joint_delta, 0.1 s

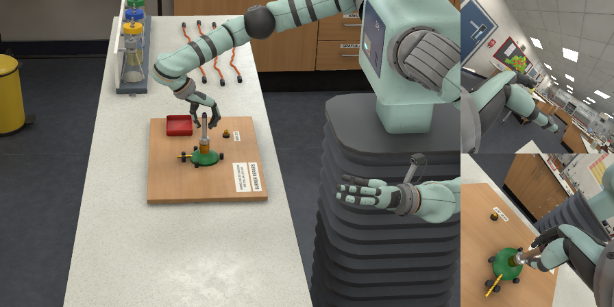R joints 66 25 -70 42 145 -136 -102, 469 -188 131, 0 0 -100, -100 -3 0, 20, tips 13 24 104, 19 57 105, 6 56 105. L joints -50 23 32 129 18 19 98, 234 486 356, 92 -37 11, -32 -90 -30, 81, tips 13 10 103, 18 -89 104, 3 -89 105. Torso joints 389. Base. Camera 555 1698 1145, -7 -86 -51, -100 8 1

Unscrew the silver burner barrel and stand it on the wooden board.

R468557536541508634634503t500499500i501501500m500501500 L500500500501500500500500 B500500500
